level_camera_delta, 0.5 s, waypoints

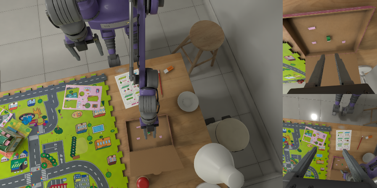R -197 614 339, 0 100 0, 97 0 24, 80. L 49 896 45, 8 87 -49, 99 0 16, 30. Camera 979, 1 96 28, 100 -1 0

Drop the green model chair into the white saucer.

R500500500 L495518534521500504500
